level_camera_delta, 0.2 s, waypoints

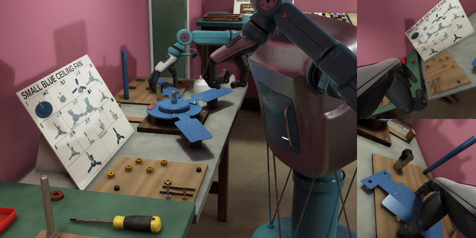R -67 586 1908, 2 99 11, -90 6 -42, 80, tips 15 -1 124, 21 95 125, 4 94 125. L 107 343 1079, 0 100 0, 100 0 9, 11, tips 18 -28 106, 17 -66 108, 6 -43 74. Base. Camera 616, -1 36 93, 100 2 0

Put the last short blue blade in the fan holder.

R502502500500500500499t500500500m500500500 L500500500t500500501i500500500m500500500 B500500500
